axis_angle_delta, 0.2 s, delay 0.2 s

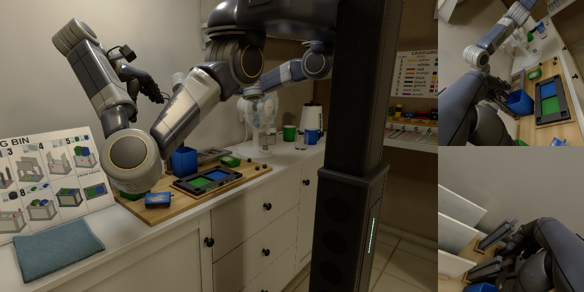R 612 47 198, 0 0 -100, 98 -17 0, 42, tips 15 18 124, 21 76 125, 4 75 125, -12 76 122, -27 78 109. L 341 286 354, 10 -30 -95, -29 90 -31, 96, tips 15 12 123, 21 -106 124, 4 -106 125, -13 -107 122, -28 -104 102. Base. Camera -317 658 449, 69 -67 -27, -70 -71 -2

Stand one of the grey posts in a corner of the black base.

right position: 0.0 -0.1 -2.3; rotation: 0.32 -0.90 -0.31 0.1; gripper: 4.2; thumb: 0.0 0.0 0.0; index: 0.0 0.0 0.0; middle: 0.0 0.0 0.0; ring: 0.0 0.0 0.0; little: 0.0 0.0 0.0
left position: 0.0 0.0 0.0; rotation: -0.32 -0.94 -0.09 0.1
base: 0.0 0.0 0.0
